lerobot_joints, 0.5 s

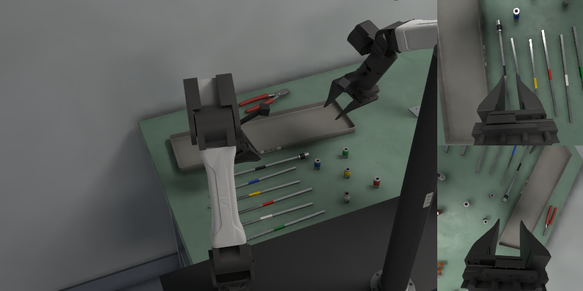R joints 15 9 107 43 72 87, 407 -108 159, 24 39 -89, 88 29 37, 42. L joints 12 25 105 43 64 99, 414 106 79, 0 -45 -89, -100 8 -4, 24. Camera -517 470 989, 72 -21 -66, -33 -94 -7
{"right_j1.pos": 15.2, "right_j2.pos": 9.1, "right_j3.pos": 106.8, "right_j4.pos": 43.3, "right_j5.pos": 71.9, "right_j6.pos": 87.3, "right_grip.pos": 56, "left_j1.pos": 12.4, "left_j2.pos": 25.2, "left_j3.pos": 105.4, "left_j4.pos": 43.0, "left_j5.pos": 63.9, "left_j6.pos": 98.8, "left_grip.pos": 32}

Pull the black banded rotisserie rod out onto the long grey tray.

{"right_j1.pos": 13.4, "right_j2.pos": 29.9, "right_j3.pos": 85.8, "right_j4.pos": 47.0, "right_j5.pos": 66.2, "right_j6.pos": 101.5, "right_grip.pos": 56, "left_j1.pos": 13.0, "left_j2.pos": 32.9, "left_j3.pos": 100.5, "left_j4.pos": 41.0, "left_j5.pos": 61.9, "left_j6.pos": 101.7, "left_grip.pos": 32}
